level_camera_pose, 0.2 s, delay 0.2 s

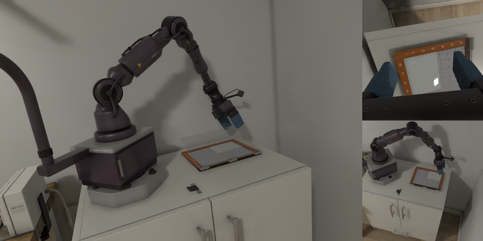R 183 265 946, 41 91 -11, 32 -25 -91, 94. Camera 358, -3 22 97, 99 14 0
R546566486541591489532475409094

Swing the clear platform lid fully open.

R549547476546588486531470410094
